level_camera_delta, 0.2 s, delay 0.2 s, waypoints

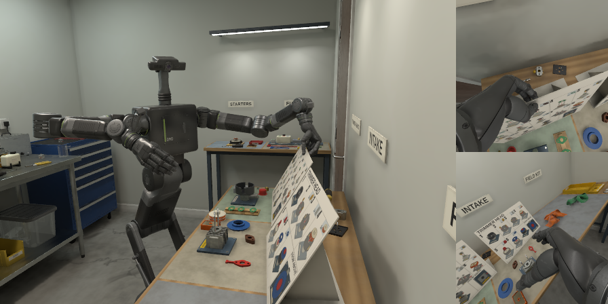R -195 241 1033, 79 57 22, 26 0 -96, 96, tips 15 -12 123, 21 106 124, 4 106 125, -13 107 122, -28 104 102. L 324 288 1317, -50 79 -35, -86 -49 14, 0, tips 17 -42 122, 25 -53 124, 5 -54 123, -10 -41 57, -22 -41 51. Base. Camera 1420, -1 20 98, 100 3 0

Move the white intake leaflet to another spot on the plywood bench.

R500500500500500500500t500500500 L453479508498500490500t501480491i495515494m500509496r500500500l501501500 B500500500
